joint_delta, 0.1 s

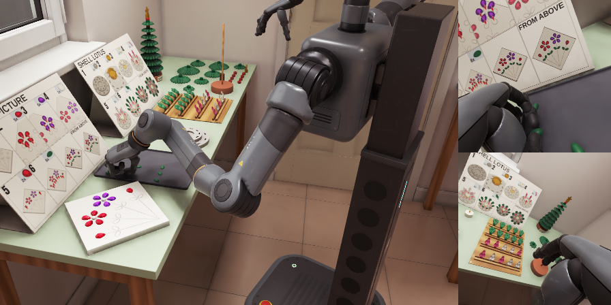R joints 69 131 -55 130 -71 56 -156, 419 -299 1096, 0 1 -100, 100 0 0, 96, tips 17 -13 122, 29 106 123, 6 107 125, -18 107 121. L joints 6 37 -20 105 4 -75 73, 573 331 770, 11 -10 -99, -76 -65 -1, 0, tips 17 -34 107, 25 -56 109, 6 -44 70, -13 -40 63. Torso joints 602. Camera -252 1021 1455, 46 -73 -50, -83 -55 3

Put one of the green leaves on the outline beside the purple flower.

Rt500500500 L501501502505502495498500t500497499i500502499m500500500r500500501
